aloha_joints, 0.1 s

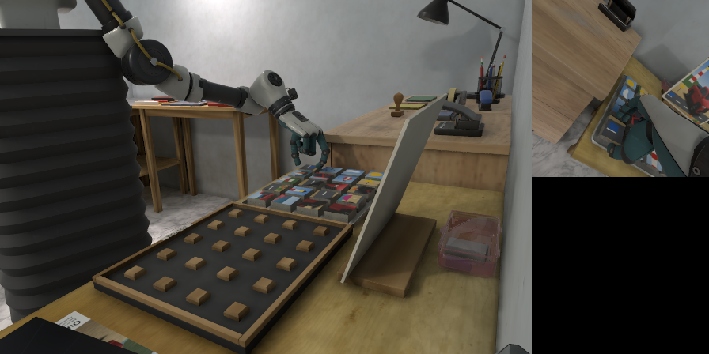R joints 22 2 52 -37 -64 82, 506 -346 37, 0 -1 -100, 36 -93 1, 49, tips 15 15 124, 24 78 125, 6 79 125, -10 40 66, -22 39 60. Torso joints 450. Base. Camera -139 -1047 292, 56 78 -29, 80 -59 -5
[0.377, 0.037, 0.916, -0.651, -1.113, 1.434, 0.51, 0.015, 0.015, 0.124, 0.024, 0.078, 0.125, 0.006, 0.079, 0.125, -0.010, 0.040, 0.066, -0.022, 0.039, 0.060, 0.450, 0.000, 0.000, 0.000]

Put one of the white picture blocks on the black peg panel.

[0.382, 0.031, 0.877, -0.673, -1.087, 1.463, 0.51, 0.015, 0.015, 0.124, 0.024, 0.078, 0.125, 0.006, 0.079, 0.125, -0.010, 0.040, 0.066, -0.021, 0.039, 0.060, 0.451, 0.000, 0.000, 0.000]
